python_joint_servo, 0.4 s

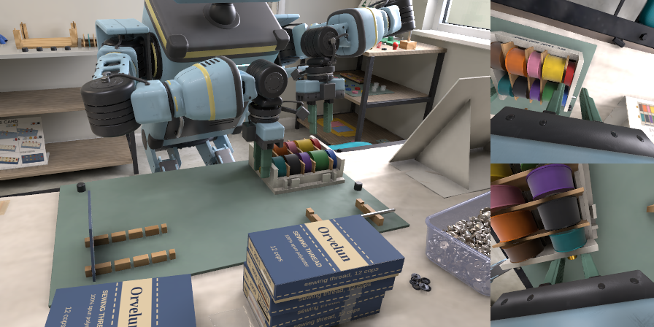R joints 121 23 -82 107 -92 97 4, 466 -54 48, -1 0 -100, 99 -17 -1, 30. L joints 151 41 -104 130 94 -78 80, 430 139 102, 21 -3 -98, 15 99 0, 30. Torso joints 264. Base. Camera 1150 -496 454, -78 45 -44, 49 87 2
right.servo_j([2.118, 0.402, -1.437, 1.874, -1.601, 1.688, 0.062])
right.gripper.move(0.030)
left.servo_j([2.630, 0.709, -1.811, 2.274, 1.646, -1.362, 1.388])
left.gripper.move(0.030)
torso.move(0.264)
base.move(0.000, 0.000, 0.000)

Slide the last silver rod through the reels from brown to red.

right.servo_j([2.119, 0.424, -1.431, 1.892, -1.596, 1.690, 0.058])
